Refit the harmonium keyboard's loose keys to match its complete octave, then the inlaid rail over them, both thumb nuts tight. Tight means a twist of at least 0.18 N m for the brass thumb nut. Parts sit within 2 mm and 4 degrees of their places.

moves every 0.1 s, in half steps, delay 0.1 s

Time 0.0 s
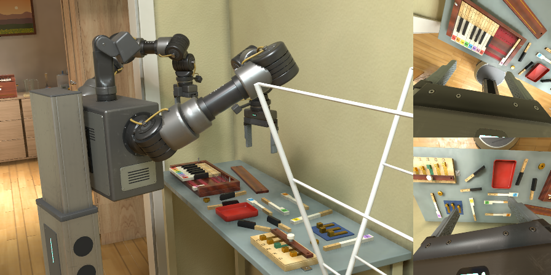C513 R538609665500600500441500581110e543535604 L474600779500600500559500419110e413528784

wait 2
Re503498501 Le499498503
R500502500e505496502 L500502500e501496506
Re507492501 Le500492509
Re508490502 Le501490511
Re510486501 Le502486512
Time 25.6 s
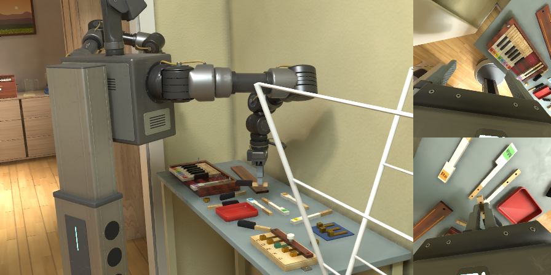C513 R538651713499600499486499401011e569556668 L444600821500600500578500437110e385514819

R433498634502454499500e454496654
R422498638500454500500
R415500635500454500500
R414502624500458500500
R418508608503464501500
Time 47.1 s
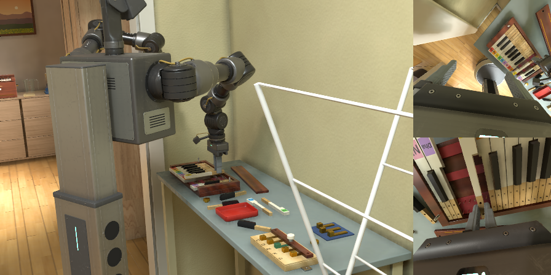C513 R503659774500600500464500593011e525549732 L444600821500600500578500437110e385513819

hold
R499500498
R499502498
R502504499
R502508499
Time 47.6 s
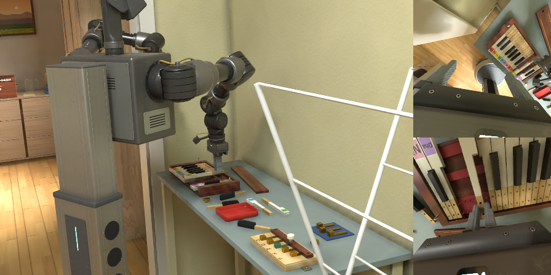C513 R503659774500600500463500593011e525549732 L444600821500600500578500437110e385513819

R502508499
R500510500
R500510500
R500510500
R500510500
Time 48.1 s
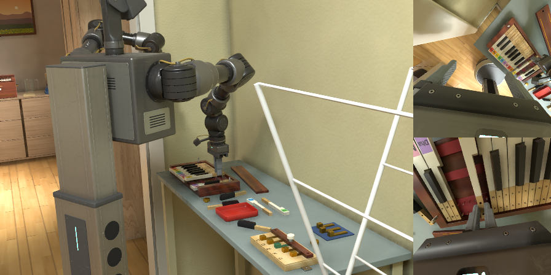C513 R503662774500600500464500593011e525551732 L444600821500600500578500437110e385513819

R500510500
R499512498
R500510500
R500510500
R500508500
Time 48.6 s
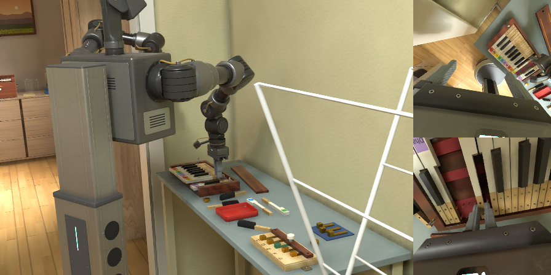C513 R504664774500600500464500593011e524553732 L444600821500600500578500437110e385513819

hold
hold
R500502500499500498514
R500502500499500498503
R500500500
R498488501
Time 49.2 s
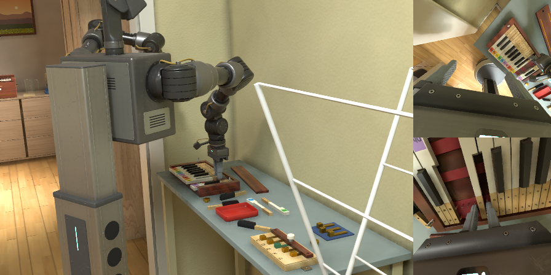C513 R504665774500600500464500593023e523554733 L444600821500600500578500437110e385513819

R500474500
R502450499
R504434495500504500500
R513438479500516500500
R526460456500530500516
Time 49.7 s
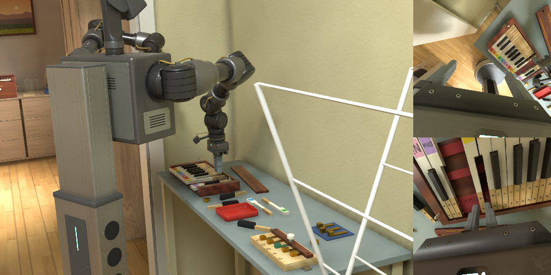C513 R504655774500600500465500594014e527545731 L444600821500600500578500437110e385513819

R549482424500552500500
R566494401500568500500
R577498381500582500500
R578500373500586500500e605516386
R580500370498590501500e600526372
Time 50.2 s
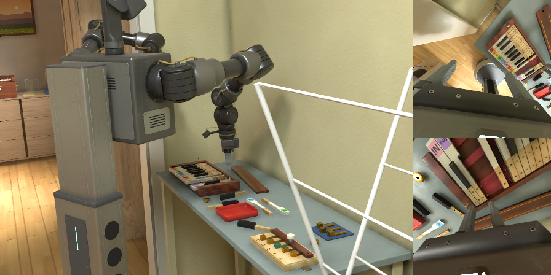C513 R517651753501600500515499599030e548544711 L444600821500600500578500437110e385514819

R581500372498590501500e591518364
R583500371500590500500e576510361
R581504374500588500500e563506359
R572514384498582501500
R561526401498570501500e535536379 Le501500502
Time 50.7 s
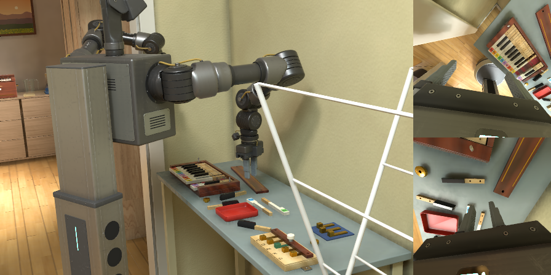C513 R537652723500600500578500563030e566548678 L444600821500600500578500437110e385514819

R543540430499548498500e522546412
R527546458499530498500
R513538481
R504524495
R501510502500500500500
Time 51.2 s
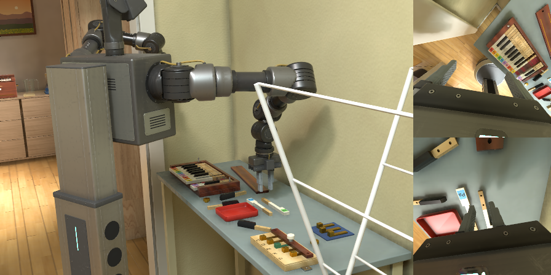C513 R545660710500600500593500536030e569556666 L444600821500600500578500437110e385514819

R498504501
hold
hold
hold
R500506500500500500493
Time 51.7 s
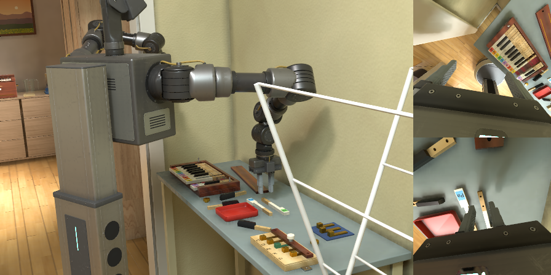C513 R545661710500600500593500536030e569556667 L444600821500600500578500437110e385514819

R500514500
R500528500
R500536500
R500536500
R500526500
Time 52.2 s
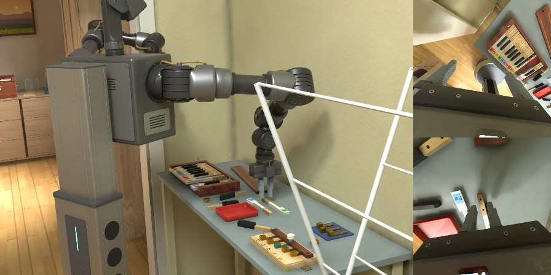C513 R545668710500600499593500536023e568561668 L444600821500600500578500437110e385514819

R500512500
R499504498500500500476
hold
hold
hold
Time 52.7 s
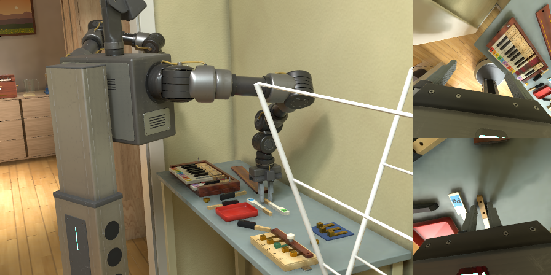C513 R545669710500600499593500536011e568562668 L444600821500600500578500437110e385514819

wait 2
R498498501
R499490503
R497476504500502500500
R490448515500512500500
R477424533500524500500
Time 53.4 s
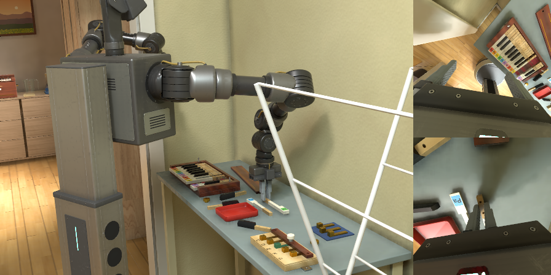C513 R545667710500600500594500535011e569559668 L444600821500600500578500437110e385514819

R459418566500546500500e490450560
R441432591500566500500
R424458614499582498500
R417482622497588499500
R416496628498592501500
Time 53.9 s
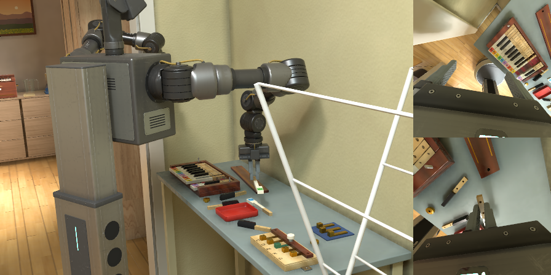C513 R532651729500600500599500488011e562553690 L444600821500600500578500437110e385514819

R416500628500594500500
R418500627502594499500e422520615
R416500623502592499500e412520614
R425502611502582499500e414508599
R436508594500570500500e418502583
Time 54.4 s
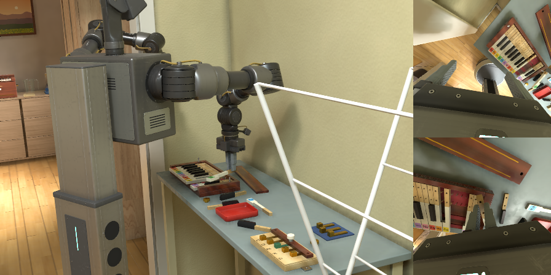C513 R512651759500600500563500422011e543558717 L444600821500600500578500437110e385514819

R459520566502550499500
R478532538502530499500
R492534514
R499524503
R500512500
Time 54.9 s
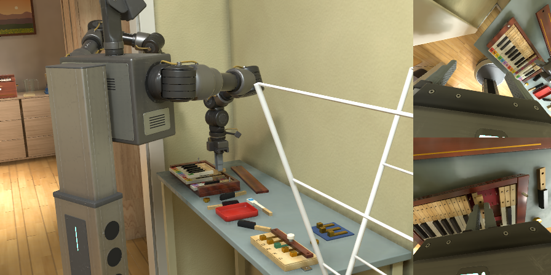C513 R504657771500600500536500407011e533562725 L444600821500600500578500437110e385514819

hold
hold
hold
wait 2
R499504498
R499506498
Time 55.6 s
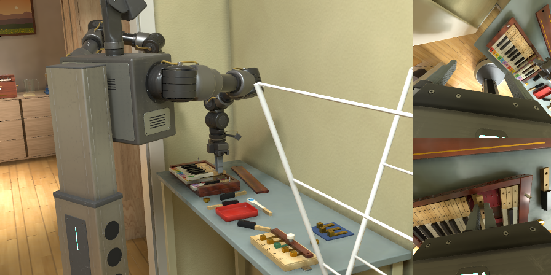C513 R504658771500600500537500407011e533562725 L444600821500600500578500437110e385514819

R499510498
R500508500
R500510500
R500510500
R500510500
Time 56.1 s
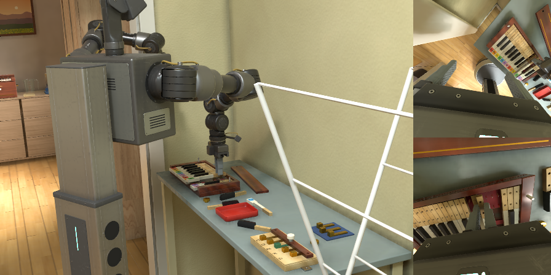C513 R504661771500600500537500407011e533564725 L444600821500600500578500437110e385514819

R500510500
R500510500
R499508498
R501504497500502500500
hold
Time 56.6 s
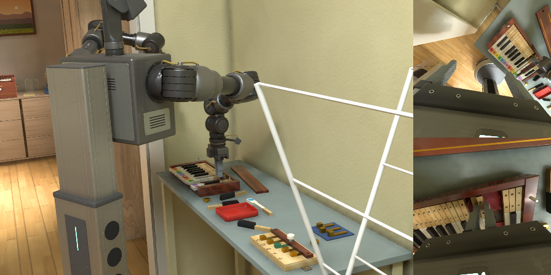C513 R504663771500600500536500407011e532565725 L444600821500600500578500437110e385514819

hold
R500498500
hold
hold
hold
R500498500
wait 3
R500500500500500500514
R500500500500500500507
hold
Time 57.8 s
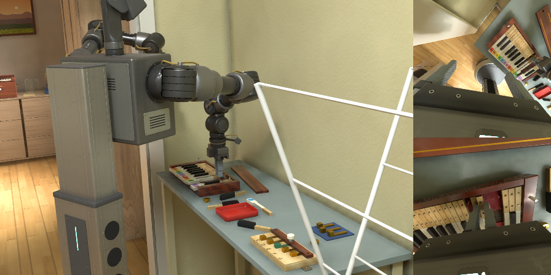C513 R504662771500600500536500407013e532565725 L444600821500600500578500437110e385514819

hold
R500494500
R500486500
R500468500
R501448497
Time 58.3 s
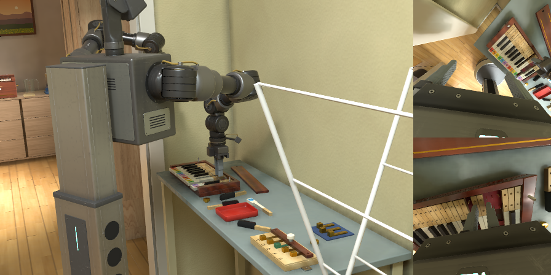C513 R504660771500600500536500407018e533564725 L444600821500600500578500437110e385514819

R503442489500504500500
R511456475500512500500
R522478449500526500512e544482464
R537492419500540500500e561478445
R548500393498554501500e577486420
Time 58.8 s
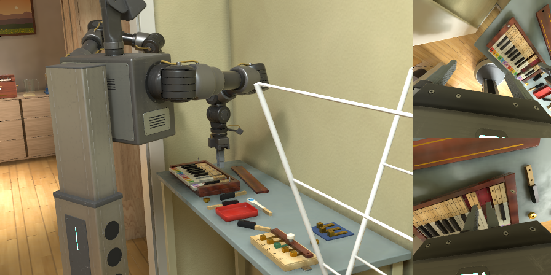C513 R508651762501600500521500402018e542557718 L444600821500600500578500437110e385514819

R554500376499562503500e583498403
R556500367498568501500e584504388
R556500367500566500500e573508385
R557500369500566500500e567504378
R558500366498568501500
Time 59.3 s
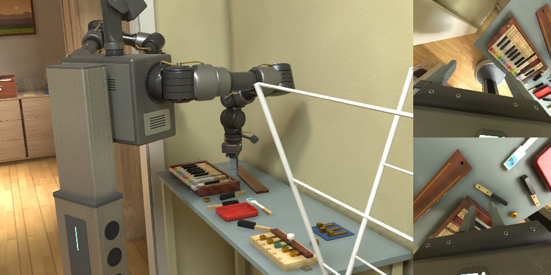C513 R522651732500600501468501405030e561557693 L444600821500600500578500437110e385514819

R557502365498568501500
R558500366498568501500
R557502369498566501500
R555502370498566501500
R552512377499562498500e506498352
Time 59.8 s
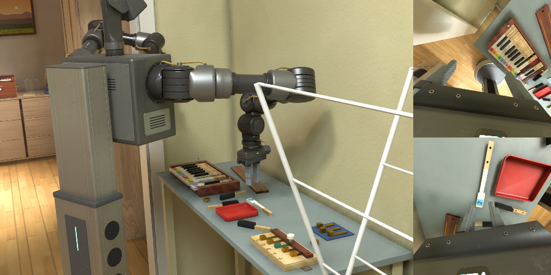C513 R536651700499600501422500437030e570558657 L444600821500600500578500437110e385514819

R545526392499554498500e496504371
R535540419500540500500e489516403
R523548448498526501500e490528437
R511542475500512500500
R505530493
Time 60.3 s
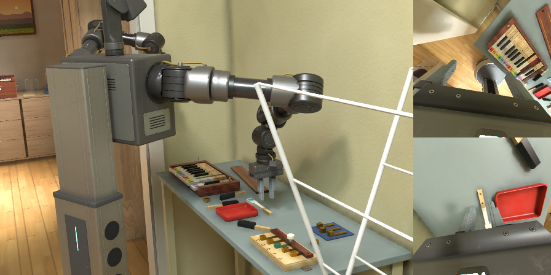C513 R544660683500600500407500463030e569562635 L444600820500600500578500437110e385514819

R502514499
R499504503500500500500
R498500501
hold
hold
R500506500500500500493
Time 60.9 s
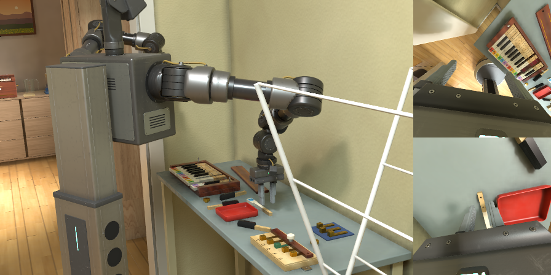C513 R544662683500600500407500464030e569563635 L444600821500600500578500437110e385514819

R500516500
R500530500
R500538500
R500534500
R498524501
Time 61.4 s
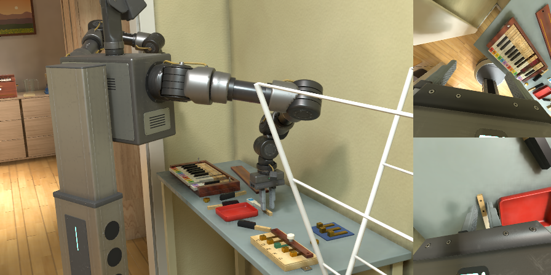C513 R544669683500600500407500464023e568566637 L444600821500600500578500437110e385514819

R498512501
R500504500500500500477
hold
hold
hold
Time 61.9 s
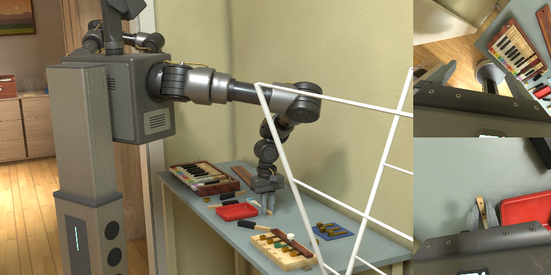C513 R544670683500600500407500464011e568567637 L444600821500600500578500437110e385514819

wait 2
R498498501
R498492501
R499482503
R495456512500494500500
R487432526500484500500
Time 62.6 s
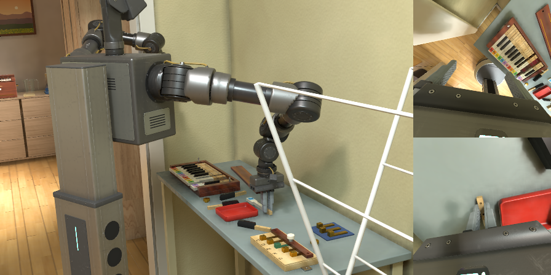C513 R544668683500600500407500464011e568566637 L444600821500600500578500437110e385514819

R474420556500470500500e511460565
R464424582499456498500
R455446608499442498500
R447470622498434501500e494474657
R444490628498430501500e482478664
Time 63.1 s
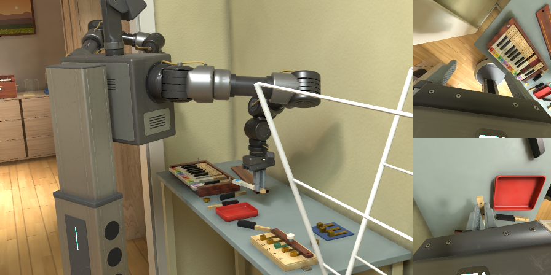C513 R536652700500600500424501435011e570558661 L444600821500600500578500437110e385514819

R444496628500430500500e469480657
R444500628502430499500
R444500628503432501500
R444500628501432502500
R444498625501430502500
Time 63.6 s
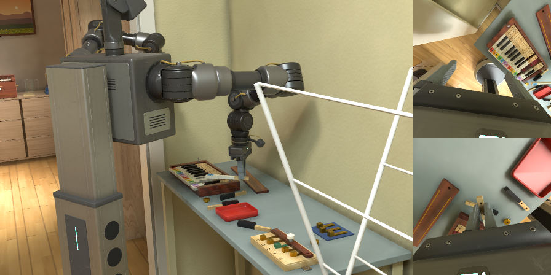C513 R522651731500600500472500404011e559556695 L444600821500600500578500437110e385514819

R444500625502430499500e427492615
R445500623502432499500e422490606
R453508609502442499500e425492591
R462516588501452502500e437508568
R477530557502470499500e456526541
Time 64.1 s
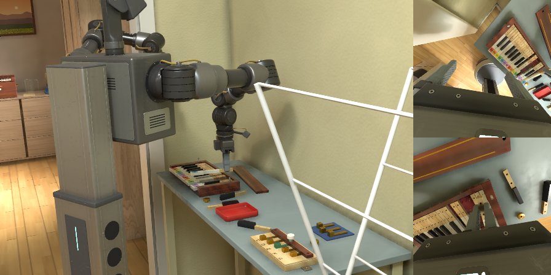C513 R509652759500600499525499403011e542555719 L444600821500600500578500437110e385514819

R487536530502482499500e473536522
R496532509
R498520501501498502500
R500508500
hold
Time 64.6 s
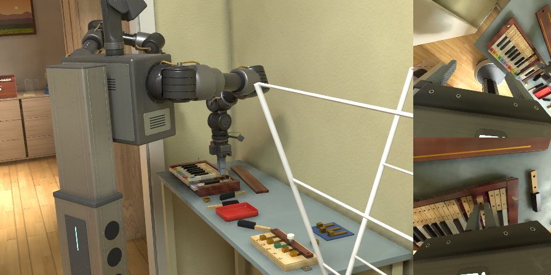C513 R507659765500600500536500407011e538561721 L444600821500600500578500437110e385514819

hold
hold
R500502500
R500504500
R500508500
R500510500
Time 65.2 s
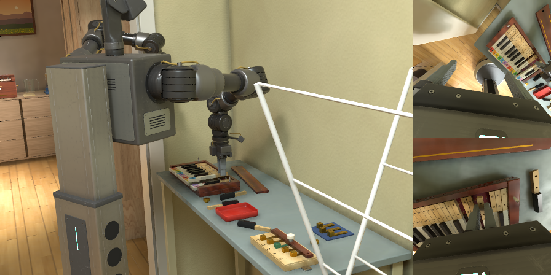C513 R507660765500600500536500407011e538561721 L444600821500600500578500437110e385514819

R500512500
R502512499
R502512499
R500512500
R500512500
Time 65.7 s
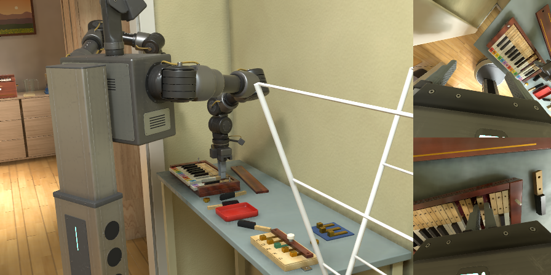C513 R507663765500600500536500407011e537564722 L444600821500600500578500437110e385514819

R499512498
R499510498
hold
hold
hold
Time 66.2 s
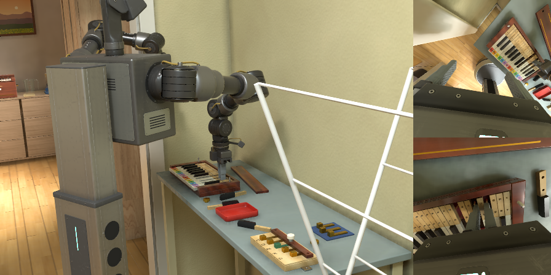C513 R507665765500600500536500407011e537565722 L444600821500600500578500437110e385514819

R500500500500500500514
R500500500500500500504
hold
hold
R500498500
R500488500
